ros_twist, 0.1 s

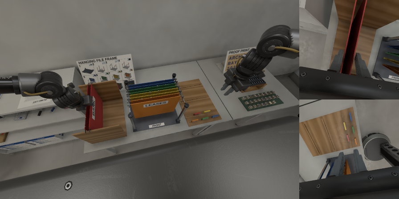R 385 -493 344, 0 0 -100, -100 1 0, 24. L 511 275 252, 34 0 -94, 1 -100 0, 31. Base. Head -12 59. Camera 116 -14 860, 50 -11 -86, -21 -98 0

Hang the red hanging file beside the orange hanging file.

right_twist: {linear: {x: 0.000, y: 0.000, z: 0.000}, angular: {x: 0.00, y: 0.00, z: 0.00}}
right_gripper: {position: 0.024}
left_twist: {linear: {x: 0.000, y: 0.000, z: -0.003}, angular: {x: 0.00, y: 0.00, z: 0.00}}
left_gripper: {position: 0.000}
cmd_vel: {linear: {x: 0.000, y: 0.000}, angular: {z: 0.00}}
head: {pan: 0.00, tilt: 0.00}
